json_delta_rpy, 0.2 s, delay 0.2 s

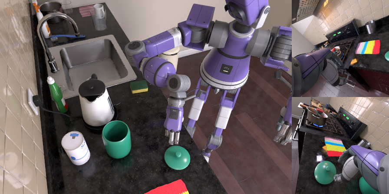R 513 -127 135, 3 8 -100, 99 10 3, 42, tips 15 18 125, 24 75 125, 6 75 126, -10 40 66. L 458 204 273, 15 0 -99, -99 0 -15, 42, tips 15 -19 124, 23 -76 125, 7 -75 126, -10 -40 66. Camera 986 -66 888, -62 -25 -74, -38 92 0

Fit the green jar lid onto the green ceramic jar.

{"right": {"position": {"x": 3.8, "y": 4.6, "z": -20.8}, "rotation": {"roll": -0.6, "pitch": 0.1, "yaw": 0.2}}}
